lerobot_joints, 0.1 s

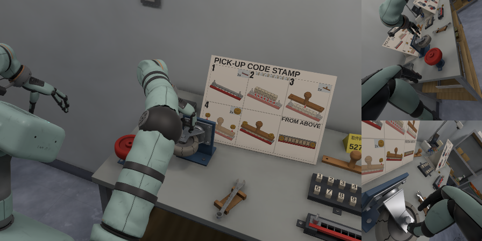R joints 143 34 -127 60 155 -122 162, 639 -170 1009, -1 0 -100, 9 -100 0, 18, tips 13 16 105, 13 58 106, 5 36 62. L joints -13 130 54 107 151 -66 9, 480 202 1055, -1 0 -100, -64 76 0, 81, tips 13 10 103, 18 -89 104, 3 -90 105. Torso joints 124. Base. Camera -156 -493 1682, 74 31 -60, 41 -91 3
{"right_j1.pos": 143.0, "right_j2.pos": 34.1, "right_j3.pos": -127.3, "right_j4.pos": 60.4, "right_j5.pos": 155.4, "right_j6.pos": -121.8, "right_j7.pos": 162.0, "right_grip.pos": 23, "right_thumb_x.pos": 13.0, "right_thumb_y.pos": 16.4, "right_thumb_z.pos": 104.7, "right_index_x.pos": 12.8, "right_index_y.pos": 58.1, "right_index_z.pos": 105.6, "right_middle_x.pos": 5.0, "right_middle_y.pos": 36.4, "right_middle_z.pos": 62.5, "left_j1.pos": -13.5, "left_j2.pos": 129.8, "left_j3.pos": 53.9, "left_j4.pos": 107.2, "left_j5.pos": 151.5, "left_j6.pos": -66.0, "left_j7.pos": 9.4, "left_grip.pos": 100, "left_thumb_x.pos": 12.7, "left_thumb_y.pos": 10.4, "left_thumb_z.pos": 103.3, "left_index_x.pos": 17.8, "left_index_y.pos": -89.1, "left_index_z.pos": 104.2, "left_middle_x.pos": 3.4, "left_middle_y.pos": -89.6, "left_middle_z.pos": 105.2, "t1.pos": 123.5, "forward.pos": 0.0, "left.pos": 0.0, "turn_left.pos": 0.0}

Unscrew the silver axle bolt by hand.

{"right_j1.pos": 142.1, "right_j2.pos": 33.7, "right_j3.pos": -127.0, "right_j4.pos": 60.7, "right_j5.pos": 154.3, "right_j6.pos": -120.2, "right_j7.pos": 162.3, "right_grip.pos": 15, "right_thumb_x.pos": 13.0, "right_thumb_y.pos": 21.8, "right_thumb_z.pos": 103.7, "right_index_x.pos": 13.3, "right_index_y.pos": 51.3, "right_index_z.pos": 104.0, "right_middle_x.pos": 5.0, "right_middle_y.pos": 36.4, "right_middle_z.pos": 62.0, "left_j1.pos": -13.5, "left_j2.pos": 129.8, "left_j3.pos": 53.9, "left_j4.pos": 107.2, "left_j5.pos": 151.5, "left_j6.pos": -65.9, "left_j7.pos": 9.4, "left_grip.pos": 100, "left_thumb_x.pos": 12.7, "left_thumb_y.pos": 10.3, "left_thumb_z.pos": 103.3, "left_index_x.pos": 17.8, "left_index_y.pos": -89.0, "left_index_z.pos": 104.3, "left_middle_x.pos": 3.4, "left_middle_y.pos": -89.5, "left_middle_z.pos": 105.3, "t1.pos": 123.6, "forward.pos": 0.1, "left.pos": 0.0, "turn_left.pos": 0.0}
